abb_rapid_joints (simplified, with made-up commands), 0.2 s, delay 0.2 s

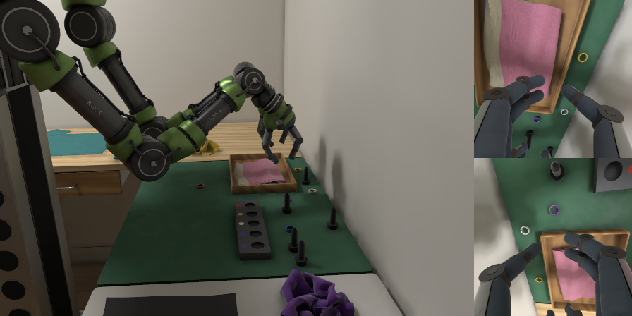R joints -29 29 93 -21 -80 -155, 640 36 126, 12 0 -99, -99 0 -12, 31, tips 0 -24 145, 12 24 147, -12 23 147. L joints -5 21 107 -10 -82 -168, 640 193 127, 12 0 -99, 98 16 12, 23, tips 0 20 145, 12 -19 146, -12 -20 146. Torso joints 554. Base. Camera 465 -1064 509, 3 94 -33, 100 -4 -2
T_ROB_R: MoveAbsJ [-29.2,29.5,93.0,-21.5,-80.1,-155.2], v10, fine, tool0;
T_ROB_R: g_MoveTo 30.7;
T_ROB_R: Set_thumb [0.0,-24.5,145.4];
T_ROB_R: Set_index [11.5,23.6,146.8];
T_ROB_R: Set_middle [-11.5,23.1,146.6];
T_ROB_L: MoveAbsJ [-4.9,21.0,107.2,-9.5,-82.0,-168.2], v10, fine, tool0;
T_ROB_L: g_MoveTo 22.7;
T_ROB_L: Set_thumb [0.0,20.3,145.2];
T_ROB_L: Set_index [11.5,-19.4,146.4];
T_ROB_L: Set_middle [-11.5,-19.5,146.2];
Set_torso [554.5];
Set_base [0.0,0.0,0.0];

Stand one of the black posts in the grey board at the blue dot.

T_ROB_R: MoveAbsJ [-24.3,26.7,97.3,-20.6,-82.8,-155.9], v150, fine, tool0;
T_ROB_R: g_MoveTo 34.9;
T_ROB_R: Set_thumb [0.0,-26.5,145.3];
T_ROB_R: Set_index [11.5,26.2,146.7];
T_ROB_R: Set_middle [-11.5,25.4,146.5];
T_ROB_L: g_MoveTo 23.1;
T_ROB_L: Set_thumb [0.0,21.1,144.9];
T_ROB_L: Set_index [11.5,-19.2,146.4];
T_ROB_L: Set_middle [-11.5,-20.2,146.1];
